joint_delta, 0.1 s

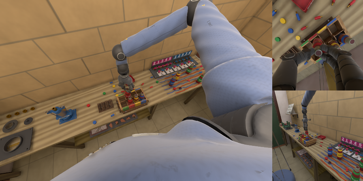R joints 94 26 -115 118 -69 -7 -56, 597 -63 1022, -2 -2 -100, -55 -83 2, 13, tips 0 -19 176, 15 17 178, -15 16 178. Torso joints 923. Base. Head -15 57. Camera 126 -23 1725, 52 -14 -84, -26 -97 0

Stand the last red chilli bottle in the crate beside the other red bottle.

R483497491488510482491487t500517492i500486494m500485494
